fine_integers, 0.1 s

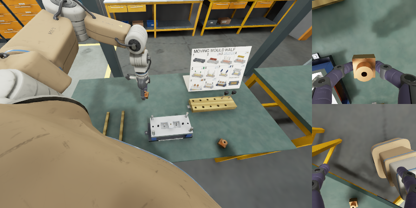R 288 -418 172, 0 0 -100, -94 34 0, 123, tips 0 -70 146, 0 69 147. L 367 329 148, 1 0 -100, 88 48 1, 31, tips 0 24 145, 0 -23 146. Base. Head 35 55. Camera 75 41 629, 47 33 -82, 58 -82 0
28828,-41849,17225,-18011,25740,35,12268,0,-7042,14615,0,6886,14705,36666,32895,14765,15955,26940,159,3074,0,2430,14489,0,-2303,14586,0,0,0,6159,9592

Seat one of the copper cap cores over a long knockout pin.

28827,-41848,17220,-18009,25726,53,12269,0,-7034,14619,0,6974,14732,34735,27788,16190,15272,27430,-55,1599,0,-883,12836,0,2403,11785,-5,7,-3,6157,9591
